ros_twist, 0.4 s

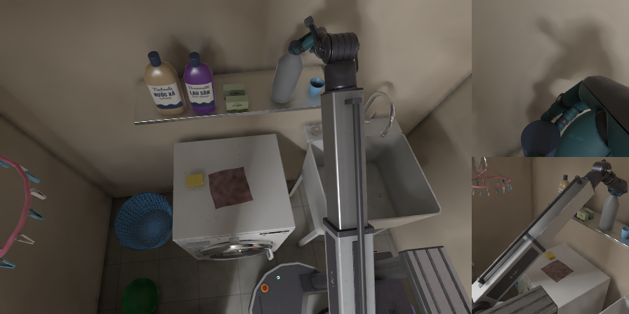R 85 -832 697, 49 -49 -72, -70 -71 1, 37, tips 19 18 122, 24 71 123, 5 68 123, -8 28 65, -16 31 56. Camera 350 -155 1243, -3 -48 -88, -99 10 -2

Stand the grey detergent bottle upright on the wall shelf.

twist: {linear: {x: 0.002, y: 0.000, z: -0.023}, angular: {x: 0.00, y: 0.00, z: 0.00}}
gripper: {position: 0.022}
thumb: {thumb_x: 0.000, thumb_y: 0.000, thumb_z: 0.000}
index: {index_x: 0.000, index_y: 0.000, index_z: 0.000}
middle: {middle_x: 0.000, middle_y: 0.000, middle_z: 0.000}
ring: {ring_x: 0.000, ring_y: 0.000, ring_z: 0.000}
little: {little_x: 0.000, little_y: 0.000, little_z: 0.000}
